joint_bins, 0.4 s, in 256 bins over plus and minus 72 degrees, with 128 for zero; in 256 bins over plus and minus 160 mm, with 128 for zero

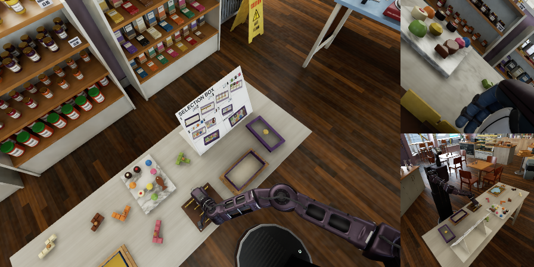R joints 69 -3 -110 53 28 -56 96, 617 68 32, 17 -2 -98, 98 -9 17, 15, tips 13 25 104, 20 53 106, 6 53 106, -8 34 56, -18 33 50. Torso joints 771. Base. Camera 472 106 1008, 34 -27 -90, -72 -69 -6

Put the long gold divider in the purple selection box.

128 128 128 128 128 128 128 0 128 134 128 128 120 128 128 121 129 128 128 128 128 128 128 128 128 128 128
